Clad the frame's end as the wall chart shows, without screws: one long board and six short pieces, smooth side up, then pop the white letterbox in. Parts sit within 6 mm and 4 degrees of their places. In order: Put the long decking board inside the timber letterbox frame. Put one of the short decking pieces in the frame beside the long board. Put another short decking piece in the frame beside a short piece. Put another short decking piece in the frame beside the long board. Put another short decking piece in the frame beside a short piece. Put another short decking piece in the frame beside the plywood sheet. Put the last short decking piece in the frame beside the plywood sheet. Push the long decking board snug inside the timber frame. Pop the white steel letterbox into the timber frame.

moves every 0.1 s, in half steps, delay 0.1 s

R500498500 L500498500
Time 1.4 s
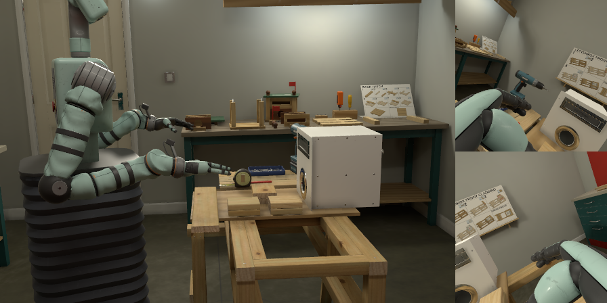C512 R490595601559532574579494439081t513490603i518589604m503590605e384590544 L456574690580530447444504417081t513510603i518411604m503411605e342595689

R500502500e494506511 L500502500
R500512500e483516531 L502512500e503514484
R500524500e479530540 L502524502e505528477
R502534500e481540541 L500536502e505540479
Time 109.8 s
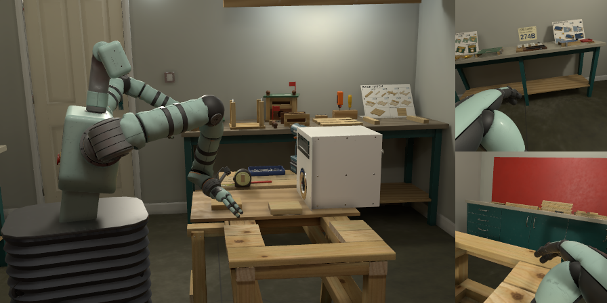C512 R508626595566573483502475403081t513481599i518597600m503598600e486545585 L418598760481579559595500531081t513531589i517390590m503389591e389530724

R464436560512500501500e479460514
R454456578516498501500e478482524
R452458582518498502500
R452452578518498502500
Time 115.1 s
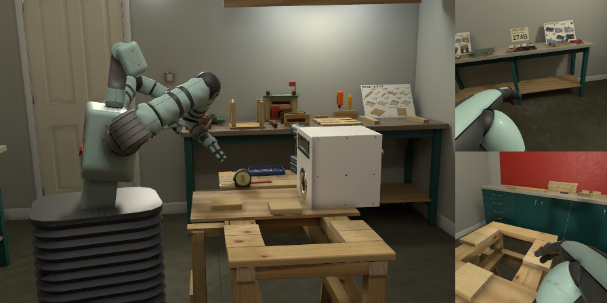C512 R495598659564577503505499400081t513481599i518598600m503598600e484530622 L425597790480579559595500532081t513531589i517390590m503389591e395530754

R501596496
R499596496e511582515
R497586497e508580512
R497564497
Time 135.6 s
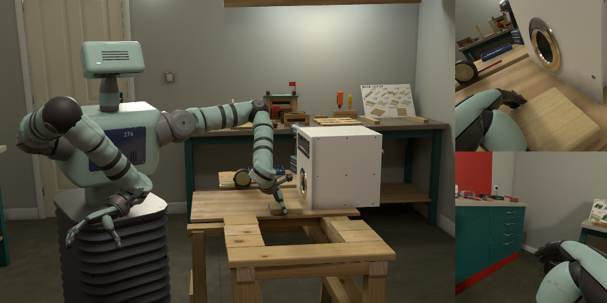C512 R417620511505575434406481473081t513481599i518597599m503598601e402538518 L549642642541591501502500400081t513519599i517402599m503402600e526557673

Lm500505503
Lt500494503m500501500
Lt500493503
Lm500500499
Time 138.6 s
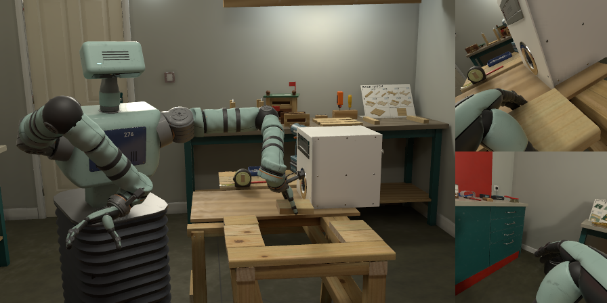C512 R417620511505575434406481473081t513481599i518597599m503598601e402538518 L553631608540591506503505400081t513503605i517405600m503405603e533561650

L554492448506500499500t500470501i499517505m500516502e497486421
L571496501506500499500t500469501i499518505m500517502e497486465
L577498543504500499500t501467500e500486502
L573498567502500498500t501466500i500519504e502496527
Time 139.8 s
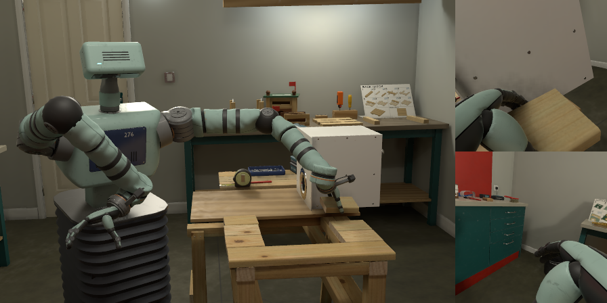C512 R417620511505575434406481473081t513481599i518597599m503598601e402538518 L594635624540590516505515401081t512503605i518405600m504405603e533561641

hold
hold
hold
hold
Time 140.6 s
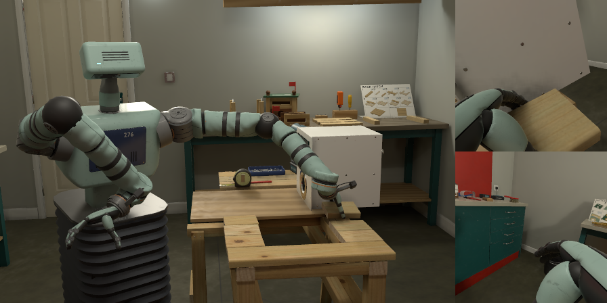C512 R417620511505575434406481473081t513481599i518597599m503598601e402538518 L595640624541590516505516401081t512503605i518405600m504405603e533565639

L496512501
L496500501
Lt502465499i498520504m500519502
hold
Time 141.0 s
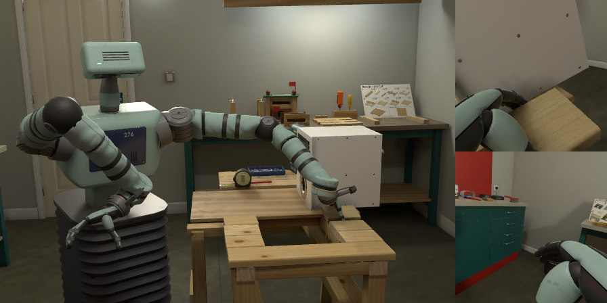C512 R417620511505575434406481473081t513481599i518597599m503598601e402538518 L595643624541590516505516401081t512503605i518405600m504405603e533568637

Lt501474501i499515504m500515502
Lt500492501i500505502m501505501
Lt499501500i501500500m501499500
Lt499501500i501499499m501498499
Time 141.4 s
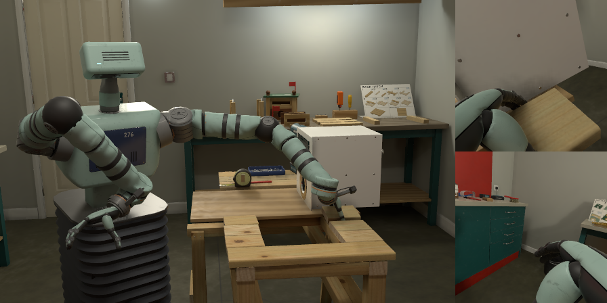C512 R417620511505575434406481473081t513481599i518597599m503598601e402538518 L595643624541590516505516401081t513505605i517405600m503405603e533568637

Lt500501500i501498498m500498498
Li500497498m500498498
Lt500501500i500497498m500497498
Li500498499m500498499
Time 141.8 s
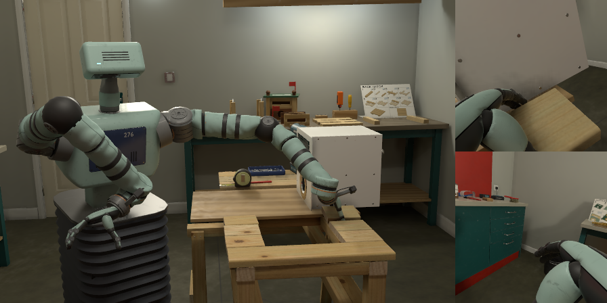C512 R417620511505575434406481473081t513481599i518597599m503598601e402538518 L595643624541590516505516401081t513507604i518402598m504402601e533568637

L498496502i500501501m499500500
L499494504494500501500i500503502m500502501
L499492504486500499500i500504503m500504502
L501490506482500498500i500504503
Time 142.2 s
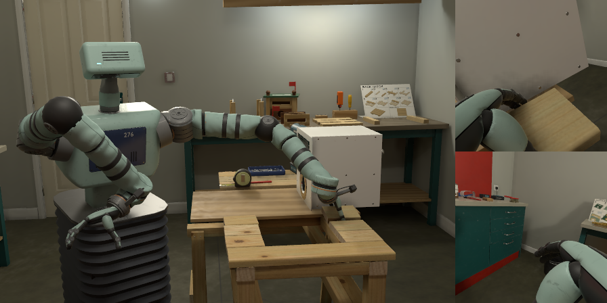C512 R417620511505575434406481473081t513481599i518597599m503598601e402538518 L595643624541590513505512401081t512509604i518403598m503402601e533568638

L503488507482500500500i500504503
L503488507482500500500t500499500i500504502
L501490504482500498500i500504502
L502492492486500499500
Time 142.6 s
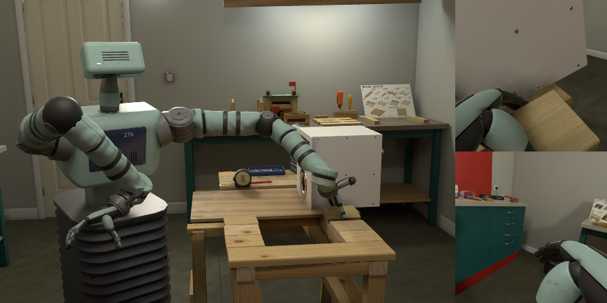C512 R417620511505575434406481473081t513481599i518597599m503598601e402538518 L596641625541591501505499400081t513508604i518407601m503405602e533565645

L501494478492500500500
L500496471i500502501
L498498471
L498498483
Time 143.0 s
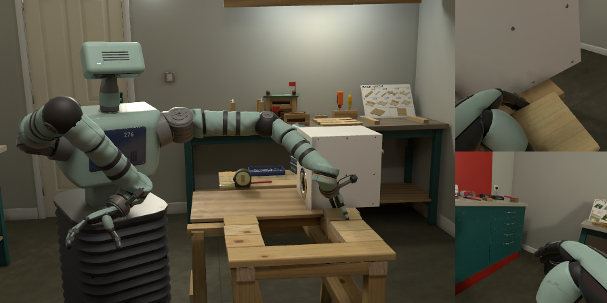C512 R417620511505575434406481473081t513481599i518597599m503598601e402538518 L597641620541591496505493400081t513506604i518409602m504404602e533565645

hold
Lt499504499
Li500502500m500500501
Lt498505499
Lt498505498
Lt498505498
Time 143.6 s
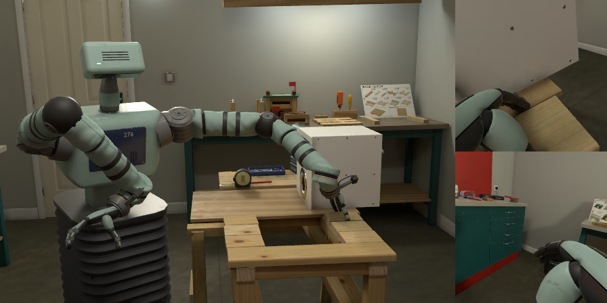C512 R417620511505575434406481473081t513481599i518597599m503598601e402538518 L597641619541591496505493400081t513506604i518409602m504404602e533565643

hold
L498498500
L498496500t499503499
L497480505t499502499m499501500
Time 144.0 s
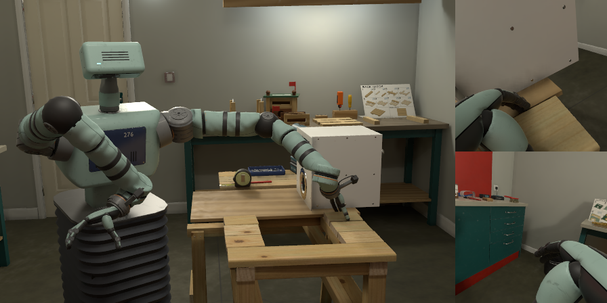C512 R417620511505575434406481473081t513481599i518597599m503598601e402538518 L597641619541591496505494400081t513507604i518410602m504404602e533565643

L498462508t499501500
L498442491500502498500t500504499i500498500
L496432471502506498500t501507497i500497499
L497446448507516495500i500496499
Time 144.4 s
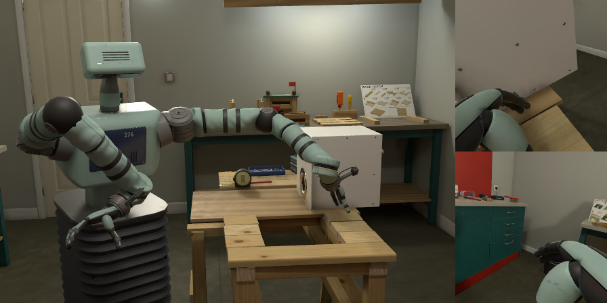C512 R417620511504575434406481473081t513481599i518597599m503598601e402538518 L597632617542591496503494400081t512510603i518409602m503405602e533561645

L497470430512526492500
L497484421514530491500t500502499
L496488425514532491500
L495490427512532492500t500501500
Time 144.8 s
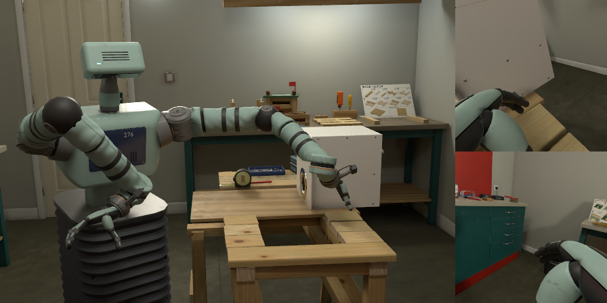C512 R417620511504575434406481473081t513481599i518597599m503598601e402538518 L597626602546589495484503401081t513515600i518406601m503405602e533559637

L495490427512532492500e492496441
L497492430512532490500e489492436
L497490430512532490500e487494438
L495494429514530491500e484502441
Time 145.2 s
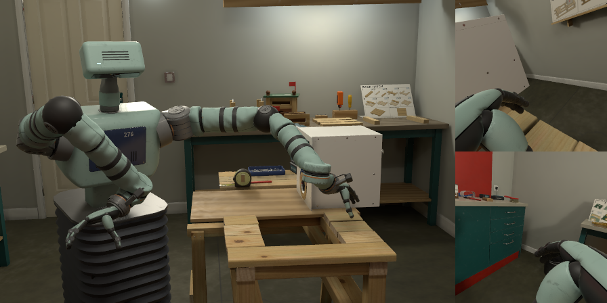C512 R417620511505575434406481473081t513481599i518597599m503598601e402538518 L597625586549587492461514409081t513516600i518406601m503405602e532558626

L495496429514530491500e482506443
L497498430512532492500e482510449
L496498432512532492500
L496502432512532490500
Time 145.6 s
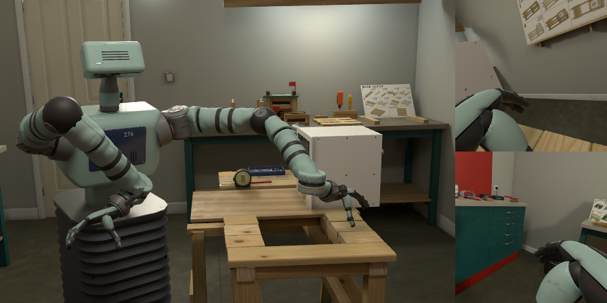C512 R417620511505575434406481473081t513481599i518597599m503598601e402538518 L597625570552585489442526423081t513516600i518406601m503405602e528558614

L496504432512532490500
L496504432512532490500e476524452
L496506432512532492500
L495508427512530492500
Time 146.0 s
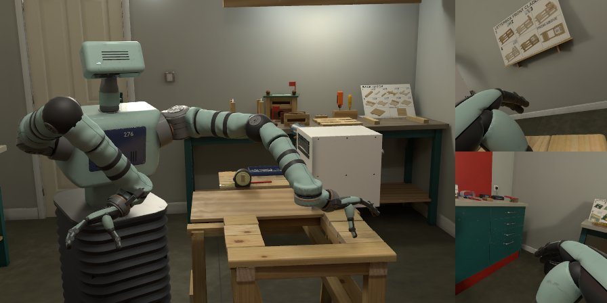C512 R417620511505575434406481473081t513481599i518597599m503598601e402538518 L597627554554583485427537442081t513516600i518406601m503405602e524562605

L495510427510526494500
L496510444505516495500
L496510464503508497500
L498504483500504498500
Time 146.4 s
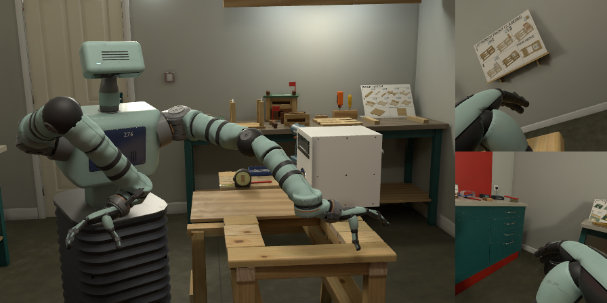C512 R417620511505575434406481473081t513481599i518597599m503598601e402538518 L597629539555582482421543457081t513516600i518406601m503405602e517572595

hold
L495496505
hold
hold
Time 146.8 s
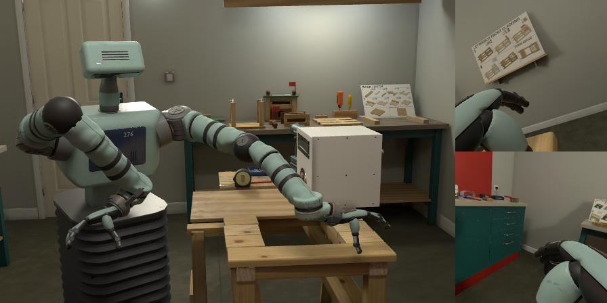C512 R417620511505575434406481473081t513481599i518597599m503598601e402538518 L597630538555582482421544458081t513516600i518406601m503405602e514576593

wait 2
L493494505
L492494507
L492494507
hold
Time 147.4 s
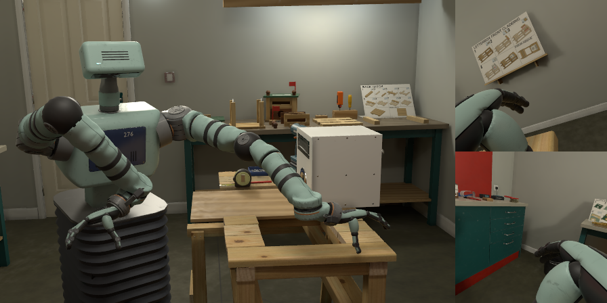C512 R417620511505575434406481473081t513481599i518597599m503598601e402538518 L597630538555582482421544458081t513516600i518406601m503405602e515575593

hold
L495508503
L495524505
L492530507
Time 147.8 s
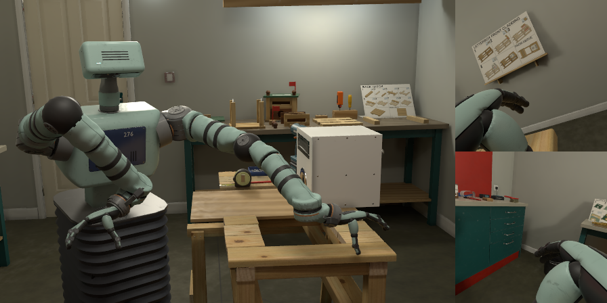C512 R417620511505575434406481473081t513481599i518597599m503598601e402538518 L597632538555582482421544458081t513516600i518406601m503405602e515575593

L494526509
L493516515
L494504519
L494496519
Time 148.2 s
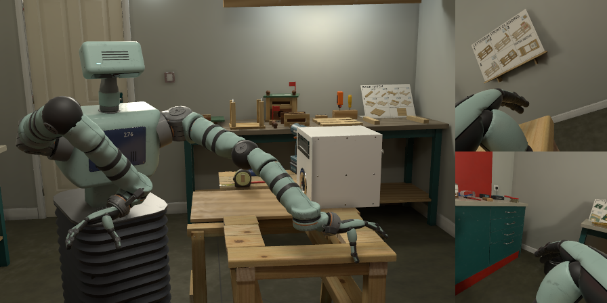C512 R417620511505575434406481473081t513481599i518597599m503598601e402538518 L596638540555582481421544458081t513516600i518406601m503405602e513581593

L494494517
L495494511
hold
hold
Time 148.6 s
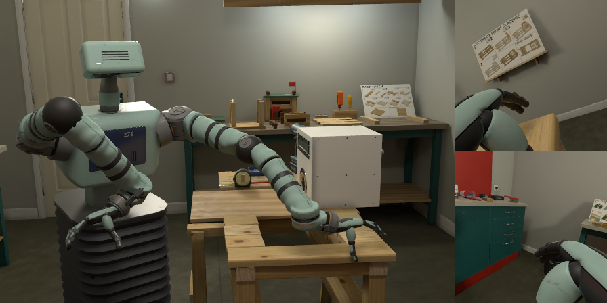C512 R417620511505575434406481473081t513481599i518597599m503598601e402538518 L596638542555581481421544458081t515517600i518406601m503405602e516577595

L496494509t497499500
L495494513
Lt496499500
Lt495500500
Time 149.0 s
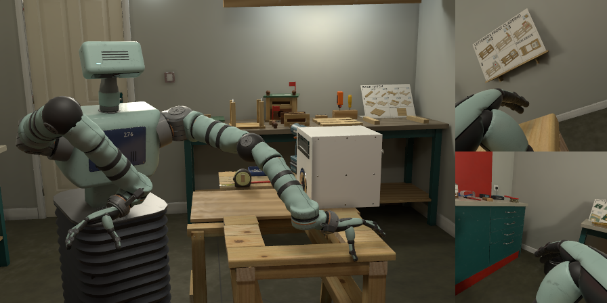C512 R417620511505575434406481473081t513481599i518597599m503598601e402538518 L596638544555581482421544457081t515516600i518406601m503405602e517576596

hold
hold
L497486495t494502498i500497498m501497498
L496474489t494503497
L496458491t497503497
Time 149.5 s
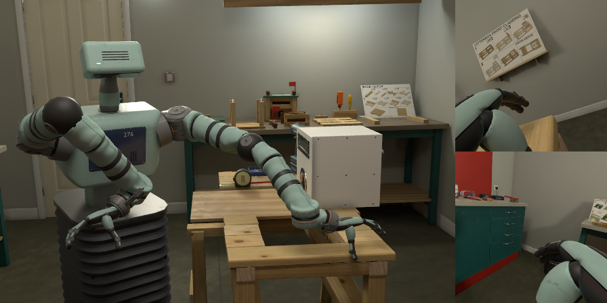C512 R417620511505575434406481473081t513481599i518597599m503598601e402538518 L596637543555582482421544457081t510517599i518404600m503404602e517576596

L497444497t502501499
L496438501t504500501
L496440501
L498452502
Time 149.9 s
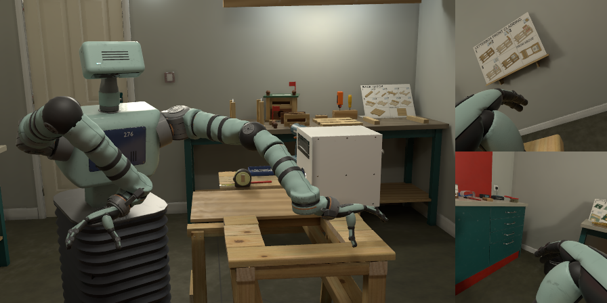C512 R417620511505575434406481473081t513481599i518597599m503598601e402538518 L596626542555581481421544458081t512519598i518403599m504402601e519567597

L496466501
L497480503
hold
hold
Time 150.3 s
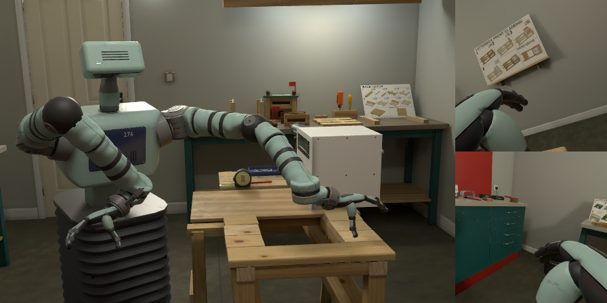C512 R417620511505575434406481473081t513481599i518597599m503598601e402538518 L596620542555582481421544458081t513519599i518403599m504402601e521562599

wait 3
L496496499
hold
hold
L498494502
